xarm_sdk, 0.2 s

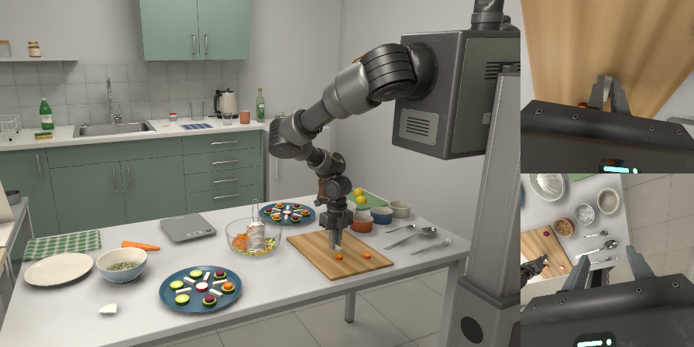R 500 -259 372, 0 0 -100, -3 -100 0, 60. L 403 145 26, -1 0 -100, 6 -100 0, 12. Base. Camera -655 866 665, 88 -37 -29, -39 -92 -1
right.set_servo_cartesian([500.0, -259.4, 371.7, 180.0, 0.0, -1.8])
right.set_gripper_position(466)
left.set_servo_cartesian([402.9, 144.5, 25.7, -180.0, 0.3, 3.2])
left.set_gripper_position(93)
base.move(0.0, 0.0, 0.0)

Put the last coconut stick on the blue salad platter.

right.set_servo_cartesian([499.9, -259.3, 371.8, 179.9, 0.0, -1.8])
left.set_servo_cartesian([402.7, 144.5, 25.5, -179.9, 0.3, 3.2])
left.set_gripper_position(69)
